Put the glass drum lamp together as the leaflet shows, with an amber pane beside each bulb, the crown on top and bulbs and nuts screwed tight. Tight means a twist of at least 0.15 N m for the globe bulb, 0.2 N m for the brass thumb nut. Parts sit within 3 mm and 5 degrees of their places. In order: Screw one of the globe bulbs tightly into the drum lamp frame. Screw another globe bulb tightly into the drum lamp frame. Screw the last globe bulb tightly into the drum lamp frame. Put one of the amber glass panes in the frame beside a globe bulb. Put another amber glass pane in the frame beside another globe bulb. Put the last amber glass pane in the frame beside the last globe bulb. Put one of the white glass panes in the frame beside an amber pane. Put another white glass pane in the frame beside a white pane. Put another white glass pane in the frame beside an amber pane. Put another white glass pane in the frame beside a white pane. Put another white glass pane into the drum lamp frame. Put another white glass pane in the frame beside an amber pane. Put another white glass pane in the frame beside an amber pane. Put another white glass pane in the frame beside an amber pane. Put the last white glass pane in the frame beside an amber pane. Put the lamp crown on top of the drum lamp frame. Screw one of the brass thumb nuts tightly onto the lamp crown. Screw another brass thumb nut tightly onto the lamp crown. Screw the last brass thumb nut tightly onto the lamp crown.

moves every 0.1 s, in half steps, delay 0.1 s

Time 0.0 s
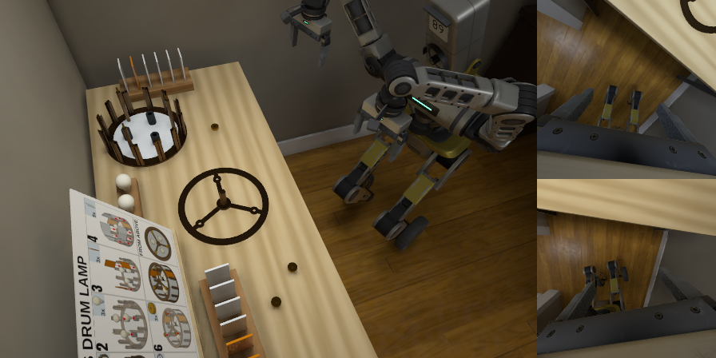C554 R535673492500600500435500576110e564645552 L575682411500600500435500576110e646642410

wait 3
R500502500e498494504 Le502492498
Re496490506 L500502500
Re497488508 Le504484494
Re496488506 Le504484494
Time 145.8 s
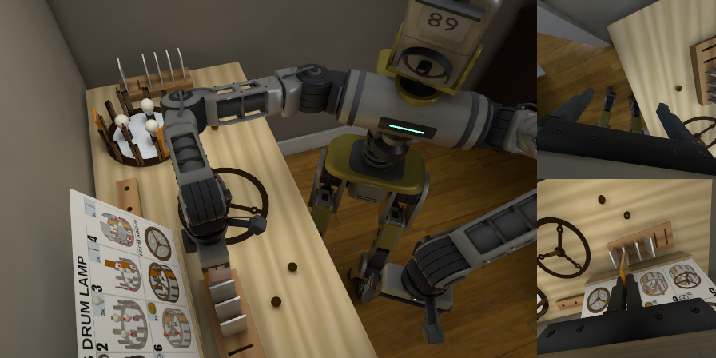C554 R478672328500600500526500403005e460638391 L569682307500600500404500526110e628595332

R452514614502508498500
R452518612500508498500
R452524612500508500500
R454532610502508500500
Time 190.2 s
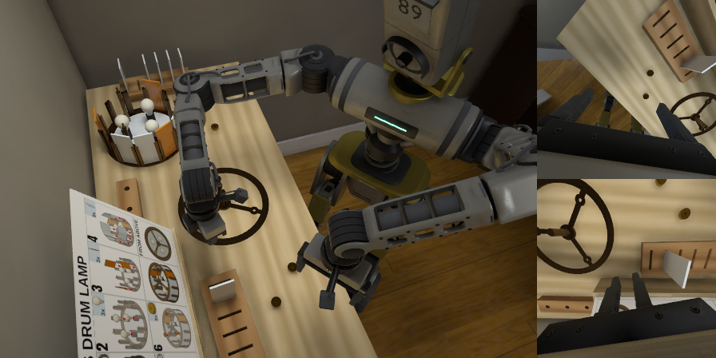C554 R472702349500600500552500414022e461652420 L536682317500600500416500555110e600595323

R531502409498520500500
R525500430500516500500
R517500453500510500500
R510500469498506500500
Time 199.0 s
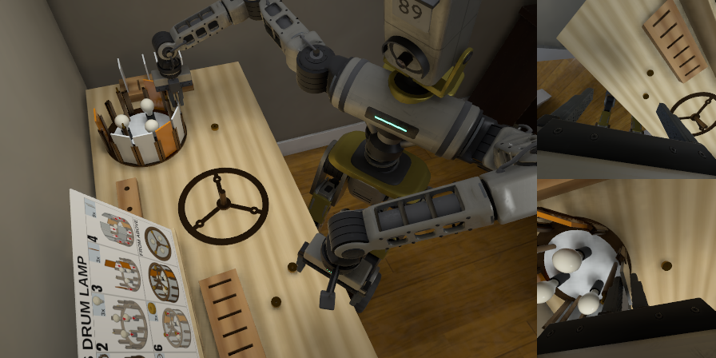C554 R433713477500600500594500533015e497636501 L536682317500600500416500555110e600595323

R500484500
R500470500e510500505
R500452500e515498507
R500436500e512490505
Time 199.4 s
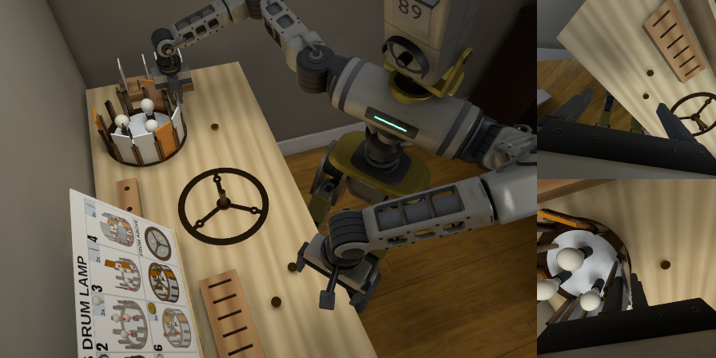C554 R433710477500600500594500533015e498636502 L536682317500600500416500555110e600595323

R502434500e508490503
R500444500500500500507
R498462500500502500500
R500478500
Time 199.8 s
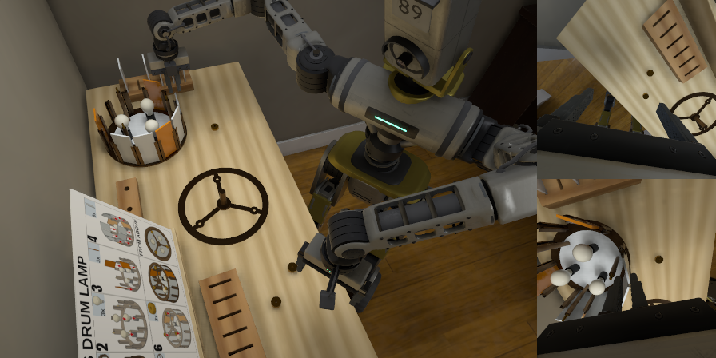C554 R433697477500600500594500533022e500634503 L536682317500600500416500555110e600595323

R500490500
hold
R500500500
hold
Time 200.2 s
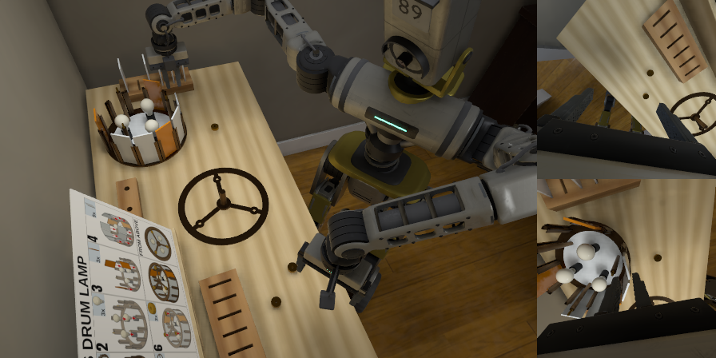C554 R433694477500600500595500532022e500634503 L536682317500600500416500555110e600595323

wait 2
B499500502
B497500509
B494500518
B491500527
R500500498 L502500500 B488500536
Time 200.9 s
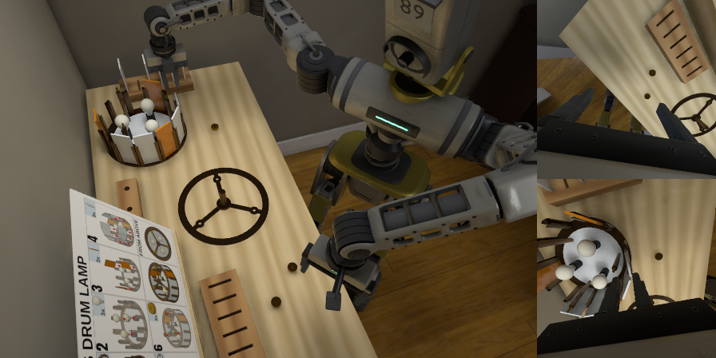C554 R432694474500600500594500535022e499634501 L539682317500600500415500553110e603595325

B486499545
B483499553
B481499559
R500498500 L502500500 B479499565
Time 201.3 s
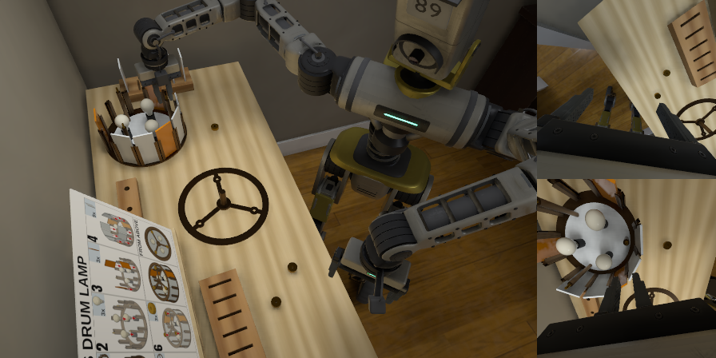C554 R429694458500600500588500547022e491634494 L555682317500600500409500541110e618595333

R500498498 B477498571
B476498575
B475498578
B474498581
